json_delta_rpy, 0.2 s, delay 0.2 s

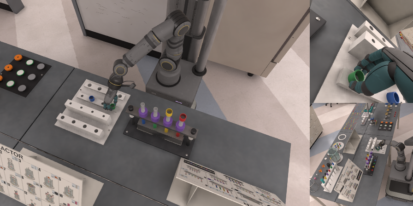R 407 -175 35, 0 0 -100, 96 -27 0, 18, tips 13 24 104, 20 54 105, 5 54 105. Base. Camera 830 205 990, -47 -17 -86, -38 93 2

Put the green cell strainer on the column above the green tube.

{"arm": {"position": {"x": -2.7, "y": 4.1, "z": 30.6}, "rotation": {"roll": -0.2, "pitch": 0.0, "yaw": 0.2}, "grip": 0.04, "thumb": {"thumb_x": 0.0, "thumb_y": -1.0, "thumb_z": 0.0}, "index": {"index_x": -0.2, "index_y": 1.4, "index_z": 0.9}}}
